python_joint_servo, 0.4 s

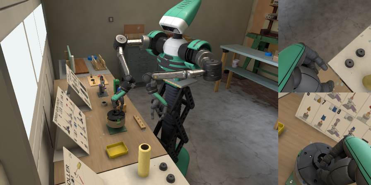R joints 97 19 -126 99 -138 54 -54, 501 3 135, 7 24 -97, 97 -23 2, 0, tips 16 36 124, 16 55 126, 7 45 63, -10 43 56, -22 42 51. L joints 96 54 -104 102 76 -105 -159, 461 327 243, 44 17 -88, 77 -57 28, 13, tips 15 -27 124, 15 -66 125, 7 -44 74, -10 -40 66, -22 -39 60. Torso joints 411. Base. Camera 1074 959 832, -55 -71 -45, -80 60 3
right.servo_j([1.693, 0.336, -2.195, 1.736, -2.417, 0.947, -0.951])
right.gripper.move(0.000)
right.move_thumb(0.016, 0.036, 0.124)
right.move_index(0.016, 0.055, 0.126)
right.move_middle(0.007, 0.045, 0.063)
right.move_ring(-0.010, 0.043, 0.056)
right.move_little(-0.022, 0.042, 0.051)
left.servo_j([1.672, 0.936, -1.822, 1.773, 1.335, -1.837, -2.772])
left.gripper.move(0.013)
left.move_thumb(0.015, -0.027, 0.124)
left.move_index(0.015, -0.066, 0.125)
left.move_middle(0.007, -0.044, 0.074)
left.move_ring(-0.010, -0.040, 0.066)
left.move_little(-0.022, -0.039, 0.060)
torso.move(0.411)
base.move(0.000, 0.000, 0.000)

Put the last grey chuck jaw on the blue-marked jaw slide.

right.servo_j([1.674, 0.324, -2.189, 1.736, -2.435, 0.998, -0.896])
right.move_thumb(0.017, 0.049, 0.120)
right.move_index(0.018, 0.043, 0.122)
right.move_ring(-0.010, 0.042, 0.056)
left.servo_j([1.672, 0.934, -1.822, 1.773, 1.336, -1.838, -2.770])
left.move_middle(0.006, -0.043, 0.073)
left.move_ring(-0.010, -0.040, 0.065)
